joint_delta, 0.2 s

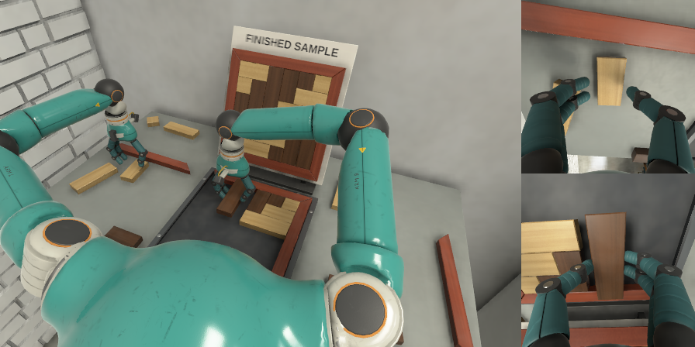R joints 132 33 -94 92 110 -75 2, 454 56 49, 0 0 -100, 18 98 0, 39, tips 0 -28 145, 12 28 146, -12 28 146. L joints 93 87 -64 88 -82 90 -72, 529 415 48, -1 0 -100, -11 -99 0, 52, tips 0 35 146, 12 -34 147, -12 -34 147. Torso joints 401. Base. Camera -137 -122 680, 74 13 -66, 20 -98 3

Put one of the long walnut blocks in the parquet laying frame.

R488494494499486509504485t500515496i500488497m500487496 L486494497503498485514501t500500500i500500500 B500500500
